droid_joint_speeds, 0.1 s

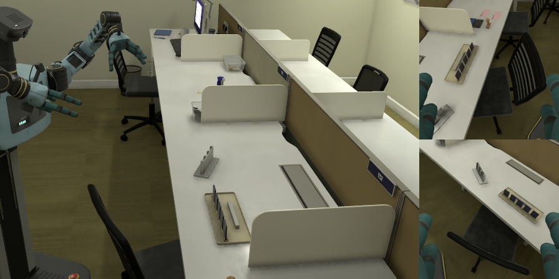R joints 60 60 -9 119 -67 89 -106, 400 -183 1258, 36 74 -57, 93 -33 17, 112, tips 19 -66 131, 19 66 131, -19 66 131, -19 -66 131. L joints 90 104 -42 122 130 -77 72, 365 300 1265, 60 -52 -60, -72 -68 -12, 112, tips 19 66 131, 19 -66 131, -19 -66 131, -19 66 131. Torso joints 687. Base. Camera 1227 -1293 1790, -27 86 -43, 95 32 4

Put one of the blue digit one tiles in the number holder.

[-0.02, 0.01, 0.02, 0.00, 0.01, 0.00, -0.01, 0.00, 0.000, 0.000, 0.000, 0.000, 0.000, 0.000, 0.000, 0.000, 0.000, 0.000, 0.000, 0.000, 0.00, -0.01, 0.01, 0.01, -0.01, 0.00, 0.02, 0.00, 0.000, 0.000, 0.000, 0.000, 0.000, 0.000, 0.000, 0.000, 0.000, 0.000, 0.000, 0.000, 0.000, 0.158, 0.099, -0.51]
